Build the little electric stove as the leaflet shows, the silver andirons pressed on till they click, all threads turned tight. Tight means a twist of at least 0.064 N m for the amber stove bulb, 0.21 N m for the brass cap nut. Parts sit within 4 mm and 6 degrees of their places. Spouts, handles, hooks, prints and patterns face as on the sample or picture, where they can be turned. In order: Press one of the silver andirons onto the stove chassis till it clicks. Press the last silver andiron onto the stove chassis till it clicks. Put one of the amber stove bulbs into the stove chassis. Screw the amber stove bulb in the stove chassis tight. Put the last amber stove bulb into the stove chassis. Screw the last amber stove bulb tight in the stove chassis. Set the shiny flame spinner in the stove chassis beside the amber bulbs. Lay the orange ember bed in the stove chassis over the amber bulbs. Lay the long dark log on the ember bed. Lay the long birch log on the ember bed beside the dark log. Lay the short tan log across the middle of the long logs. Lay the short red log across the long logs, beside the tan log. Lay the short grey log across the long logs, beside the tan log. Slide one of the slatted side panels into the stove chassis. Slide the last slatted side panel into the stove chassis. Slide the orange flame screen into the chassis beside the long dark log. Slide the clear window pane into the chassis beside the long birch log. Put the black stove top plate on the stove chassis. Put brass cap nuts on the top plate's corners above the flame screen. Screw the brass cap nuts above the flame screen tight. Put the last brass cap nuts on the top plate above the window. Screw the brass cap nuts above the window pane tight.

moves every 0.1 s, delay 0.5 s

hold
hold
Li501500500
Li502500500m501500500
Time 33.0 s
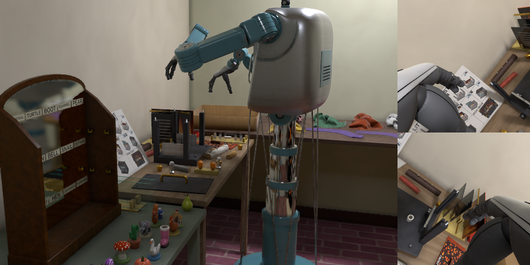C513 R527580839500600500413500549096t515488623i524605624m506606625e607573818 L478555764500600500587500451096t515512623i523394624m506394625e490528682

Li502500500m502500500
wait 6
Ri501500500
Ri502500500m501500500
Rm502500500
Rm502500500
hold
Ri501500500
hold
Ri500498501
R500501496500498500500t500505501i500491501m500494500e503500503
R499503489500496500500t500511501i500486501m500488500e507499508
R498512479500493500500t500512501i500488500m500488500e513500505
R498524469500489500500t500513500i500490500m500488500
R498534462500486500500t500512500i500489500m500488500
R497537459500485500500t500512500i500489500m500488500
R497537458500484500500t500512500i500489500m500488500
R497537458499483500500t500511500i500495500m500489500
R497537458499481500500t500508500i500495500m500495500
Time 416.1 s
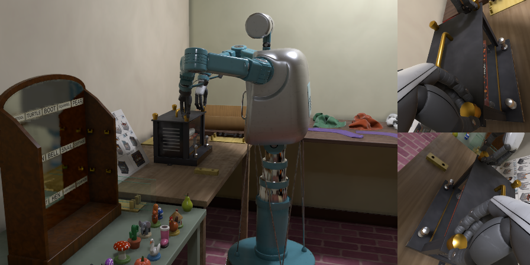C513 R504602850512598518444522420021t515529624i524565625m506565625e557535913 L484602783505598480525479405021t515472624i524436625m506436626e496532700

R499500502500560500500 L501500499499560499500
R500500502500559501500 L501500499499560500500e490505533
R500500502500559500500e474495478 L501500498499560500500
R501500502500557500500e476492477 L500500498499556500500
R501500502500546500500t505513497 L500500498499545500500
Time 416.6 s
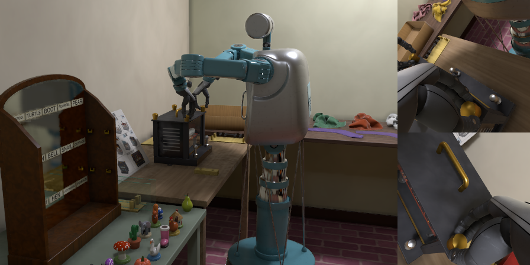C513 R504602850521598500402521501021t515529624i524565625m506565625e556534912 L484602782486598485437479425021t516472624i524435625m507436626e492538706

R500500501500530500500t505509498i499496499m500496499 L500500498499530500500t498491498i499506499m500504498
R498499499500507500500t503502500i500499500m500501500 L499500499499507500500t500497500i500502500m500501500
R497500499500486500500t502499500i500501500m500502500 L499500500499486500500t500501500i500499500m500498500e501497496
R497500499500468500500t503498500i500502500m500503500 L499500500500468500500t500501500i500499500
R497500498500459499500t502498500i500502500m500503500 L500501501500459500500t500502500i500498500m500498500
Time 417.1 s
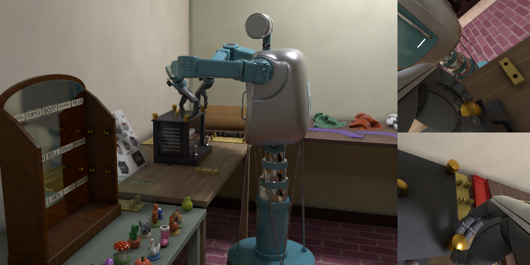C513 R504602850510598482450521584021t511529624i524565625m506564625e543532902 L485602783479598504403479515021t516471624i524434625m506436626e488540720

R498500497500464500500t501498500i500503500m500504501e514498513 L500501503500463500500t500502500i500497500m500498500e503499484
R498500497499475500500t501497500i500503500m500504501 L499500504500474500500t500504500i500495500m500494500
R499500498499487500500t501497500m500503500 L499499503500487500500i500497500
Ri500502500m500502500 Lm500497500
R500500500500499500500t502499500 L500500500501499500500
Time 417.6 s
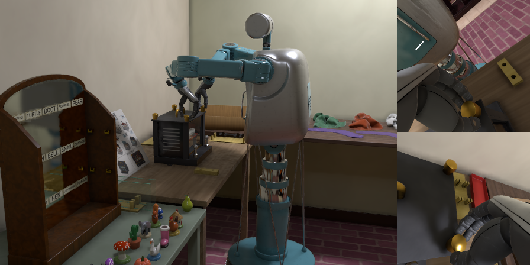C513 R504602850513598484439520577025t511526624i524566625m506566624e543532902 L485602782479598501402479503025t516473625i524433625m506434626e488540721

Rt502499500
Rt502501500 Lt500499500i500501500m500502500
Rt502505500i500496500m500495500 Lt500494500i500505500m500506500
Li500505500
Rt501504500i500496500m500495500 Lt499495500i500505500m500506500
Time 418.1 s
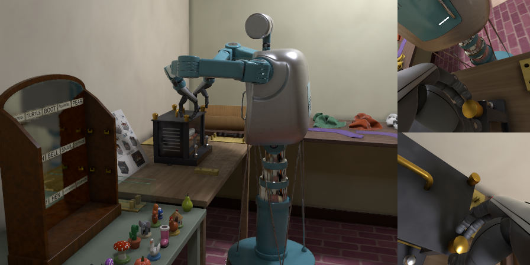C513 R503602849517598489418521554033t512523624i524570625m506571625e547532906 L484602783480598494406479472034t516477624i524429625m506428626e488539716

Rt500499500i500496500m500495500 Lt499500500i500501500m500506500
Ri500496500m500501500 Lm500506500
Ri500496500m500501499 Lm500506500
Ri500496500 Lt501490498i499506499m500504498
Rt500501500i499500500m500499500 Lt502478494i498512497m500509495
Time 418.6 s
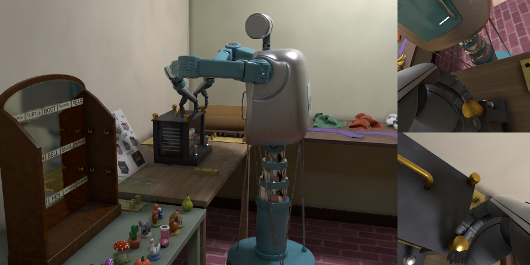C513 R504602849517598489418521553026t515526624i524567625m506567625e547532906 L484602783480598494406479472025t516473625i524432626m506434626e489539716

Rt501511498i499496499m500494499 Lt503468488i498516495m499514492
Rt502517496i499493498m500492498 Lt503472489i498515495m499513493
R500500500500504500500t502517495i499492497m500492497 L500500499500504500500t503472489i498516495m499513494
R501500501500510500500t502519494i499491496m499491496 L501500498499510500500t504469487i497518494m500512494
R501500501500514500500t502522492i498490496m499489495 L501500497499514500500t504467485i497520493m500513494
R501500502500516500500t503523492i498489496m499488495 L501500497500516500500
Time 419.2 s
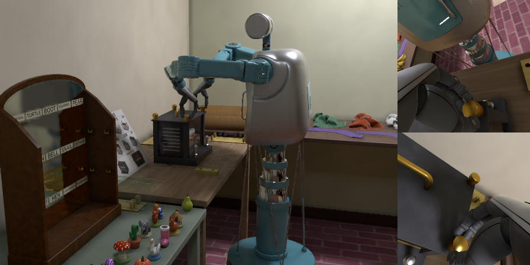C513 R503602850517598489418521554025t515525624i524563626m506567625e547532906 L484602783480598494406479472020t515471624i524434626m506439626e489539716

R501500502500516500500t504526490i498488496m500487495 L501500496500517500500
R502500502500516499500t505530488i498487495m499486494 L501500495499517501500
R503500503500516499500t506531488i497486495m499485494e495497494 L501500495499516501500e499497507
R503500503501516499500 L500500494499516501500e500495504
R503500503501516499500t506531487 L500500493499517500500t500467485m500510495
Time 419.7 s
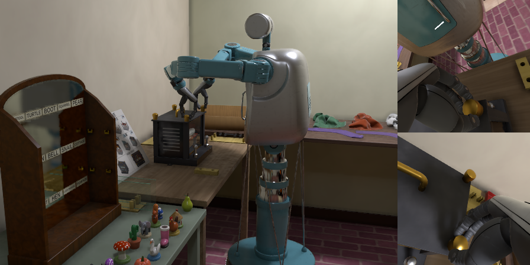C513 R504602850516598486425521563020t514528624i524561624m506565624e546532905 L484602784480598497404480482017t516470624i525434626m505442624e488540718

R504500503500517499500 L499500493499517501500
R504500502500513499500 L499500493499513501500
R504500502
R504500502501502499500
Rt509531487
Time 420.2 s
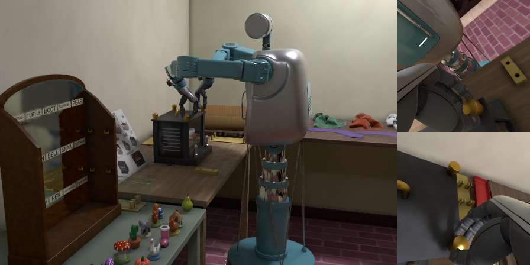C513 R503602850511598482444521581019t513528624i524561625m506564624e543531901 L485602784480598503403480509017t518470624i525434626m505443624e487540721

Lt498467485i496521492
Rt506523493i498490497m499489496 Lt498476491i497515495m501507497
Rt501507498i499497499m500497499 Lt499493498i499505499m500502499
Rt499499500i500501500m500501500 Lt500501500i500499500m500499500
Rt499499500m500502500 Lt500501500i500499500m500499500
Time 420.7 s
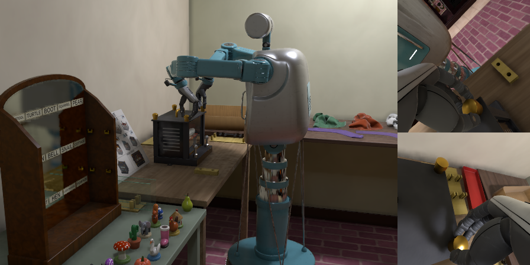C513 R503602850508598481458521588019t512528624i524561625m506565624e541532900 L485602783481598507405480524016t518469624i525434626m504443624e487540723

Rt499499500i499501500m500503500 Lt500501500i500498500m500499500
Rt499499499i499501499m500503500 L499501496499501500500t501501500i500497500m500499500
Rt500496499i499505499m500505500 Lt500505500i500494500m501492500
Rt501496500i500506500m500503501 Lt499506500i499496500m501489500
Rt502498501i500507501 Lt498505500i499500500m502489500
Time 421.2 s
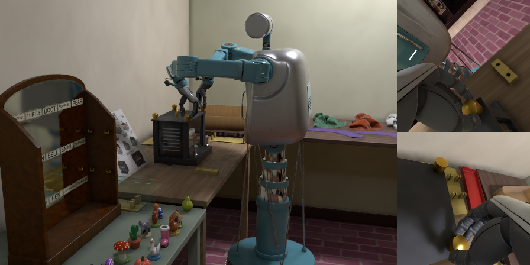C513 R504602850508598481458520589022t513527624i525562625m506565625e541532900 L485602783480598506405479525019t518471624i525433626m504441624e487540723

Ri500503501 Lt498501500m503494500
R500500500500497500500 L500499501500497500500m502499500
R498500499500486500500t501501500i500499500 L501499503500486500500m501502500
R496500498500474500500 L501500504500474500500
R496499498500469500500 L500500504500468500500e502498488
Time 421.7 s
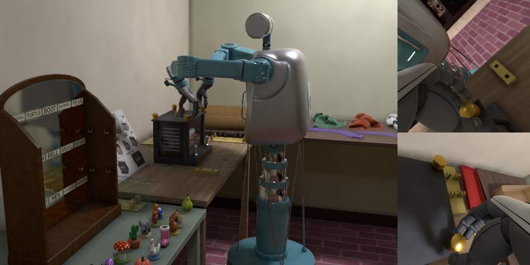C513 R505602850509598481459521589032t513523623i524568625m506570625e541532900 L484602782480598506405480525032t517476625i525427626m504433625e487540722

R498499498500471500500t500503500i500496500m500496500 L499500503500470500500t500496500i500505500m500502500
R499500498500482500500t500505500i500494500m500495500 L500500502500482500500t500495500i500506500m500504500
R499500499500493500500m500495500 Lt499495500i500506500m500504501
Rt500504500i500494500m500494500 L500500500t499495500i500501500m500504501
Rt500499500i500494500m500499500 Lt499500500m500505500
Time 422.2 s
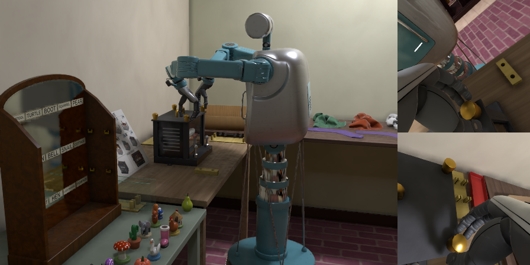C513 R504602850512598483443521579033t515523624i524571626m506571626e543532902 L485602783480598502402480507034t516478625i524429626m506428625e488540721

Ri500494500 Lm500506499
Lm500506499
Rt502517496i498493498m500490497 Lt500498499i499503499m500501499
Rt503528491i497487495m500485494 Lt501486497i499509498m500505498
Rt503529490i497486494m499485494 Lt502477493i498512496m499509496
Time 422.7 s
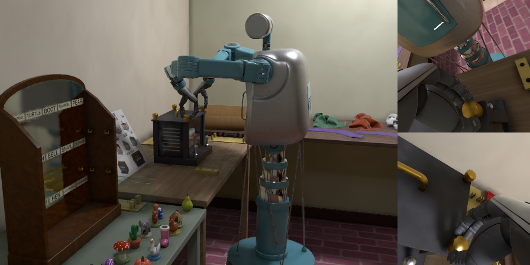C513 R503602849517598488423521561024t515526624i524565626m506566626e546532905 L485602783480598496404479480025t515473625i524433626m506433626e488540717

R501500500500501500500i498486494m499485494 L500500500500501500500t503471490i498516495m499513494
R501500501500507500500 L500500499500507500500t503473490
R502500502499513500500t503530489i498486494m500484493e497496496 L501500498500513500500t503473490m500511495
R502500502500515500500t504533487i497485494m499482492 L501500498500515500500t503471488i497517494m500511495
R503500502500516500500t505537484i496484493m499480491 L501500497500516501500t503468486i497519493m500512494
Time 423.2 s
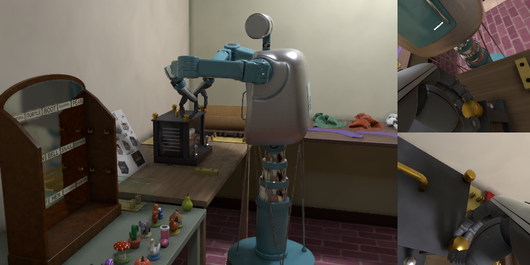C513 R503602849516598487423521561020t515527624i524560626m506564626e546532905 L484602783480598496404479480022t515472624i524434626m506437625e488540717

R503500502500517499500t506538482i496484493m499479490 L500500496499516501500t503464484i496521493m500513494
R504500503500517499500 L500500495499516500500t502463482i496523492m500514493
R504500503500517499500t509538483 L500500494499516500500
R504500503500517499500 L500500494499517501500t499464482
R505500503500517499500m495477489 L500500493499517501500e499497505
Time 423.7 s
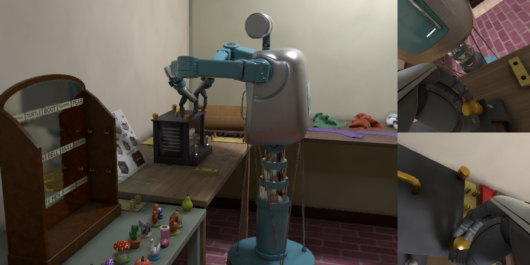C513 R503602849514598485432521571019t514528624i525558625m506564626e544531903 L484602783480598499402480494018t516470624i525434625m506441624e488540719

R506500503501516499500t512538483 L499500492499515501500t496464483m500512494e500495502
R505500503501510499500 L499500492499510501500
R504500503501505499500t513537482i494484493m504481491 Lt499464483i499523492m499513493
R504501503 L498500493
hold
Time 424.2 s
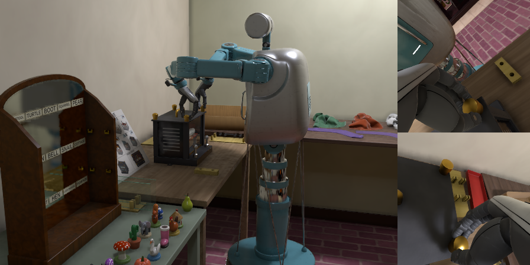C513 R503602850509598481454521586018t510529624i526557624m510565626e541532900 L485602784480598506404480521017t521469624i523433626m506442624e487540723

Rt510536484i494479491m501483492 Lt499465484i497522492
Rt504519495i497489497m500492497 Lt499482494i498510497m501505497
Rt499501500i501499500m499501500 Lt501500500i499500500m501500500
Rt499500499i502500499m499502500 Lt500501500i499499500m500499500
Rt499500499i501501499m499503500 Lt500501500i500499500m500499500
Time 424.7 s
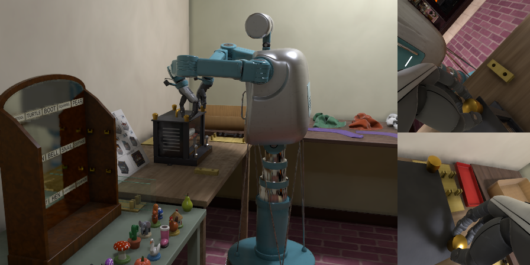C513 R504602850506598480467520592017t513529624i526561626m504562624e540532899 L485602783481598508408479534016t521469624i524433626m504443624e487539724

Rt499499499i500501499m500503500 Lt500501500i500498500m500499500
Rt499498500i500502500m500504500 Lt501502500i500496500m500498500
Rt501494500i499508500m501507500 Lt498506500i500495500m501490500
Rt502496501i499508500m502505501 Lt496506500i500498500m503488500
Rt502498500i498504500 Lt495503500i500501500m503489500
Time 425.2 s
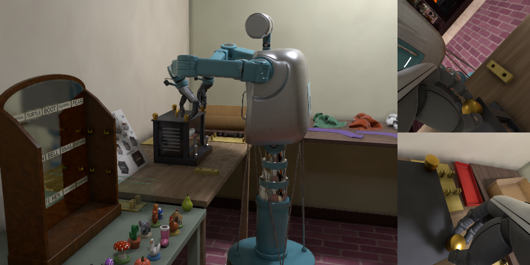C513 R505602850506598481467520592022t513526624i526564626m504562625e541532899 L485602783481598508408479534020t521472625i524432626m504442624e487539724

Rt501501500 Lm503496501
Rt501501500m501501500 Lm501501501
Ri500499500
hold
hold
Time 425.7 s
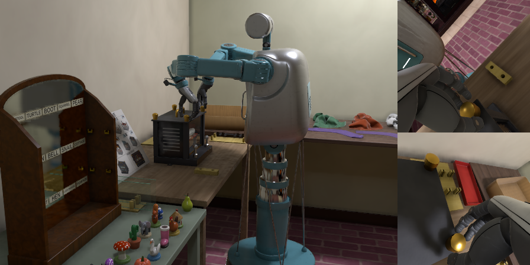C513 R505602850507598481468521592033t514522624i525571625m505569625e540533899 L484602782481598508409479535033t519477625i524427626m504432625e487539723

Rt500497500i500503500m500504500 Lt499502500i500497500m500497500
Ri500504500 Lt499503500i500496500m500496500
Rt500497500
Lt500502500
hold
hold
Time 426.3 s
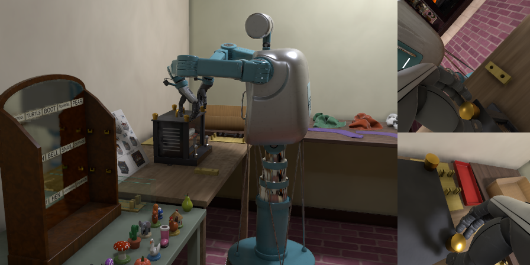C513 R505602850507598481468521592034t515522624i524571625m506571625e540533899 L484602782480598508409479535034t516478625i524429626m506429626e487539723

R500498500t500497500i500503500m500503500 L500498500t500502500i500498500m500498500
R500492500t500491500i500508500m500508500 L500492500t500508500i500493500m500492500
R500483500t500486500i500513500m500513500 L500484499t500513500i500488500m500487500
R501474501t500483500i500516500m500516500 L501475498t500517500i500484500m500484500
R505469504m500512500 L502469493t500513500i500487500m500488500
R514469513e520481513 L505469482i500493499
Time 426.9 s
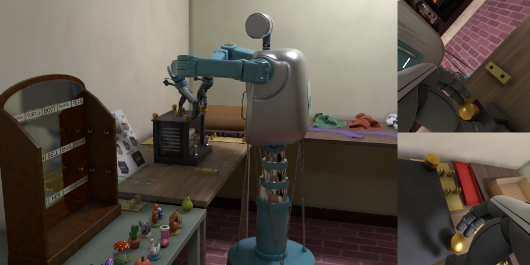C513 R505602850507598481468521592041t515519624i524575625m506575625e541533899 L484602782481598508409479535041t515481625i524425626m506425626e487539723

R523472521 L508472470
R528476525 L509476464e511487465
R528480524 L509480464
R522486519e530491517 L507486472
R515491513e522489509 L504491481
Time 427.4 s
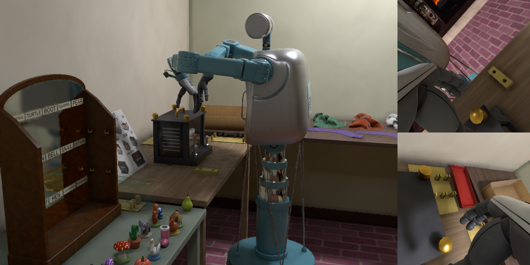C513 R506591852506598480468521592078t515501624i524593626m507593625e543528900 L485591780480598508409479535077t515499625i524407626m507407626e488535721

R506496507500500499500e511491502 L502495491
R502499502e503498501 L500498497
hold
hold
hold
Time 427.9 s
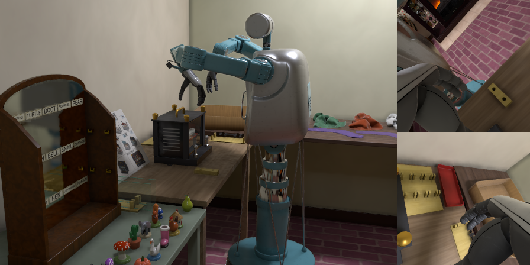C513 R519580863506598480468521592080t515499624i524594625m507594625e559522911 L489581764480598508409479534080t515501625i524406625m507406626e493530705

hold
hold
hold
hold
hold
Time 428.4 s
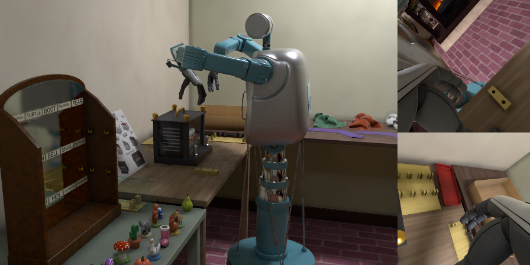C513 R520580864507598480468521592080t515499624i524594625m507594625e562520912 L489580762480598508409479535080t515501625i524406625m507406626e494529703

hold
hold
hold
hold
hold
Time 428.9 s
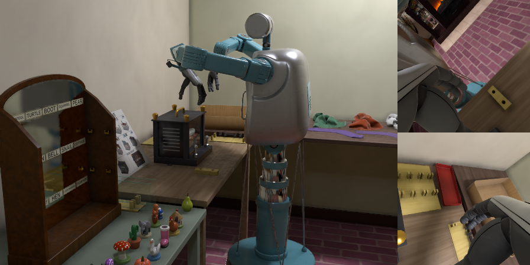C513 R520580864507598480468521592080t515499624i524594625m507594625e562520912 L489580762480598508409479535080t515501625i524406625m507406626e494529703

done
